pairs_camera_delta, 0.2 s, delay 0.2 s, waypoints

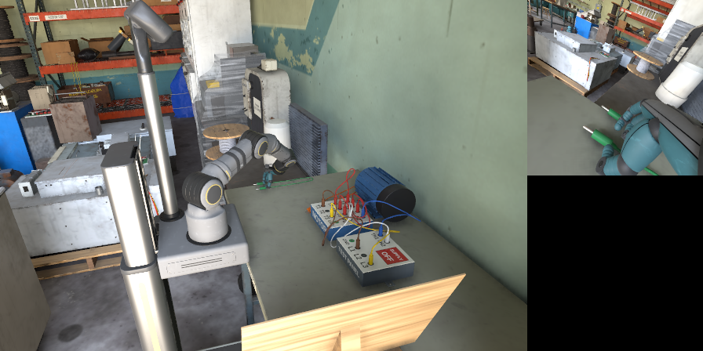R 6 51 1724, -31 91 29, -28 -38 88, 15, tips 14 19 91, 14 58 92, 5 36 62. Base. Camera 764, -6 -91 -41

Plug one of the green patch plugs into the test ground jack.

position x=+0 y=+4 z=+2 rotation rx=+0.2 ry=-0.1 rz=-0.4 grip=-1 thumb thumb_x=+0 thumb_y=+1 thumb_z=+0 index index_x=+0 index_y=+1 index_z=+0 middle middle_x=+0 middle_y=+0 middle_z=+0 | base forward=+0 left=+1 turn_left=+0.0
